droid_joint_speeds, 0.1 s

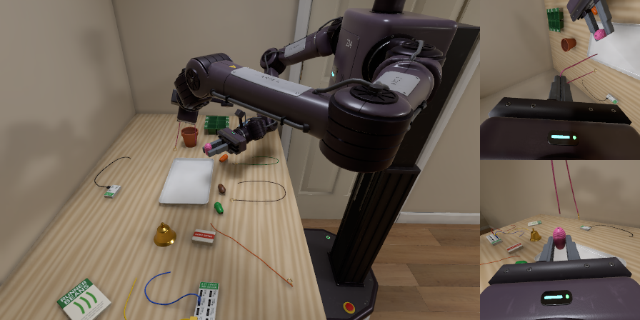R joints 61 35 -121 100 50 -19 -121, 520 34 929, 76 64 -9, 65 -76 -1, 22. L joints 88 58 -88 102 -37 22 146, 568 76 1100, 27 -79 -54, 13 59 -80, 1. Torso joints 758. Base. Camera 400 776 1404, 2 -83 -56, -100 -4 3

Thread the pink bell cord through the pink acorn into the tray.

[0.00, 0.00, 0.00, -0.01, 0.00, 0.00, 0.00, 1.00, -0.01, 0.00, 0.00, 0.00, 0.00, 0.00, 0.00, 1.00, 0.002, 0.000, 0.000, 0.00]
